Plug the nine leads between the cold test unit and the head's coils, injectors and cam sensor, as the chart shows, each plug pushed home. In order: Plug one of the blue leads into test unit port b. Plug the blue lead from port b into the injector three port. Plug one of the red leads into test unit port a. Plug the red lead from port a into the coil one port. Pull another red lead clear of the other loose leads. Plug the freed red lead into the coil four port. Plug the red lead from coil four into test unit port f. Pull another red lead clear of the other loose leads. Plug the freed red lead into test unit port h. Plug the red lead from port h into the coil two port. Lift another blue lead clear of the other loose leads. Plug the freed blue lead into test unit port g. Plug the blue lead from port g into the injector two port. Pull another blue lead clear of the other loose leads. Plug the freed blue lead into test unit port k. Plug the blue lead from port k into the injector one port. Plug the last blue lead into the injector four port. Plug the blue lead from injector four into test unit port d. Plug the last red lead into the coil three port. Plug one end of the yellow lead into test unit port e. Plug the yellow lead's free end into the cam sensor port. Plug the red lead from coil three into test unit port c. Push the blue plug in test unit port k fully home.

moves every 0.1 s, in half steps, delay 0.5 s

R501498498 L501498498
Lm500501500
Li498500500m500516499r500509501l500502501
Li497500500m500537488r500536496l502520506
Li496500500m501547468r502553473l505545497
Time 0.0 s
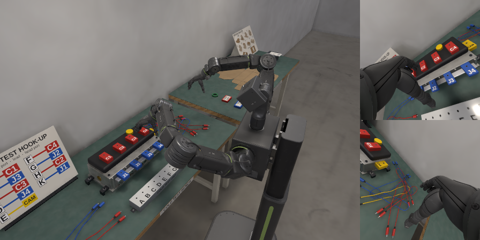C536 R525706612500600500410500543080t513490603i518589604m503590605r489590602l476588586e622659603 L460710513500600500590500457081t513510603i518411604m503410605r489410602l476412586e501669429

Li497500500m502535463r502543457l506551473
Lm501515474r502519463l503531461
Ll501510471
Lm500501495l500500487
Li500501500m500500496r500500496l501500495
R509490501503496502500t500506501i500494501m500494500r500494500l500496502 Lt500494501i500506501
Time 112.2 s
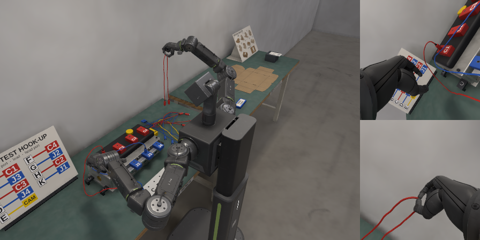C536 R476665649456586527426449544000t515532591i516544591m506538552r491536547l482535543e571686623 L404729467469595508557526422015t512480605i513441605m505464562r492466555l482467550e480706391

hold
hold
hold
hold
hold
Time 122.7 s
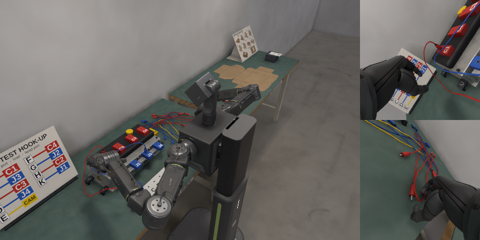C536 R538785653500600500400500510019t514517591i514562591m505537562r491534555l482533550e611709609 L404729467469595508557526422015t512480605i513441605m505464562r492466555l482467550e480706391

R501452498
hold
hold
hold
hold
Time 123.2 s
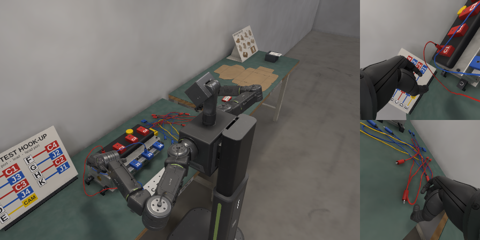C536 R538772653500600500400500510019t514517591i514562591m505537562r491534555l482533550e614708605 L404729467469595508557526422015t512480605i513441605m505464562r492466555l482467550e480706391

hold
hold
hold
R498500499
hold
hold
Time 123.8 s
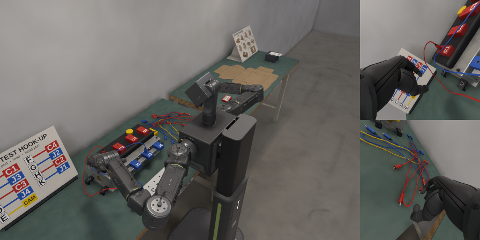C536 R539768653500600500400500510019t514517591i514562591m505537562r491534555l482533550e615707605 L404729467469595508557526422015t512480605i513441605m505464562r492466555l482467550e480706391

R500498500
hold
hold
Rt500500501i499500502
Rt500496506i498506508
Rt500486513i498517513
Rt499477511i499522510
Rt499477505i501516504
Rt499486500i501510499
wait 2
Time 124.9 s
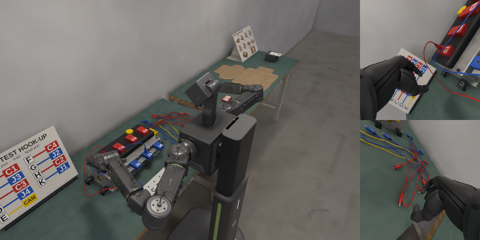C536 R538768653500600500400500510024t514515595i512566598m505537562r491534555l482533550e615708605 L404729467469595508557526422015t512480605i513441605m505464562r492466555l482467550e480706391

Rt500499500
hold
hold
R496482500497512501500t500507502i500493502
R489466498493524503500t500512502i500487502
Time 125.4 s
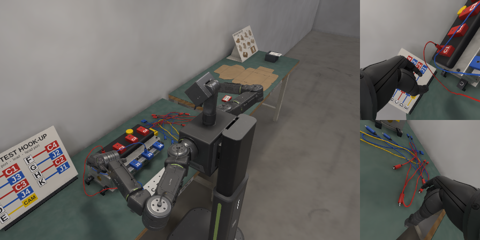C536 R538768653500600500400500510060t513490603i513589604m505537562r491534555l482533550e615708605 L404729467469595508557526422015t512480605i513441605m505464562r492466555l482467550e480706391

R476454497491536506500t500511501i500484501
R463454498490540508500t500511500i500488500
R452458498488544509500t500508499i500490499
R443466497488544509500t500510500i500488500
R434474497488544509500t500511500i500489500
R428480495489544510500t500510500i500495500
R423484495489546510500t500509500i500496500
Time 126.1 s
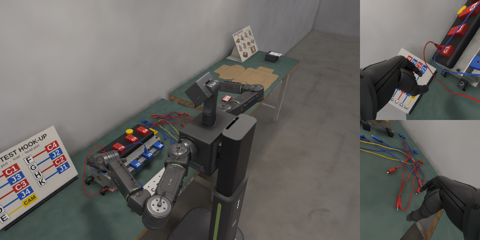C536 R536763653498600496403499523042t513501605i513574605m505537562r491534555l482533550e615707604 L404729467469595508557526422015t512480605i513441605m505464562r492466555l482467550e480706391

R419488494490546513500t500502499i501493499
R417492493490546513500i500498500
R414496494490544513500t500502500i500499500
R414500494490544513500t501511498i501493498m500500498r500500499l500500499
R412504494490544513500t500501500i500501500m501500500r500500501l501500500
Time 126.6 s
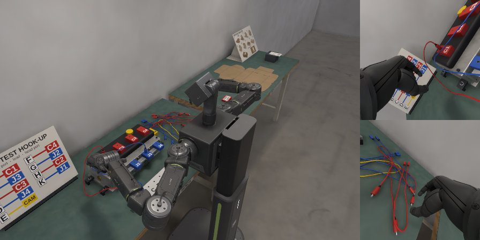C536 R523757652490599490415497552020t513516605i513561605m505537562r491534555l482533550e612706607 L404729467469595508557526422015t512480605i513441605m505464562r492466555l482467550e480706391

R413508493492546514500t500503500i500498500m500500501r501500500
R413510493492546514500t499497501i499505501m500500501r500500501
R413514493493546515500
R413518493493546515500
R413522493494546517500t500499500e412522528
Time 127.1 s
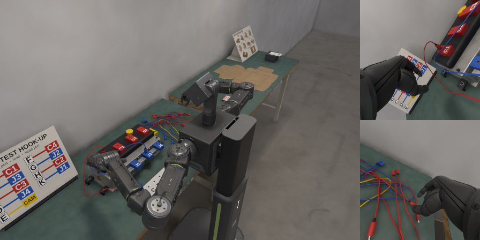C536 R503756652478597487438496578009t513524603i514554604m505537561r491534555l482533550e600710616 L404729467469595508557526422015t512480605i513441605m505464562r492466555l482467550e480706391

R415526492494544517500
R420530493495544516500
R424534493495544516500
R429540493495546516500
R435546495495544516500
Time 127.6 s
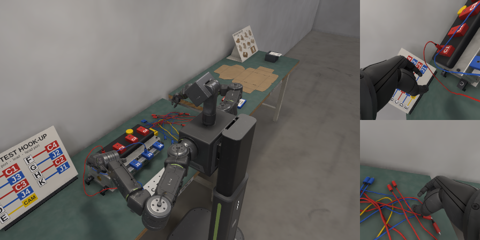C536 R485760651465593491466497594014t513521604i513558605m505537562r491534556l483533550e584715623 L404729467469595508557526422015t512480605i513441605m505464562r492466555l482467550e480706391

R447552495497542517500
R460552496498538515500
R478538498498526511500
hold
R498506499501506503500
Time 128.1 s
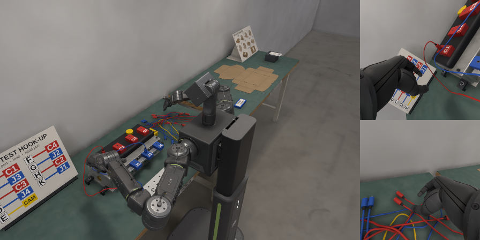C536 R470766650454589499494498600014t513520604i513558605m505537562r491534556l483533550e569720626 L404729467469595508557526422015t512480605i513441605m505464562r492466555l482467550e480706391

hold
hold
hold
R492516502500500507500
R481530504502498515500
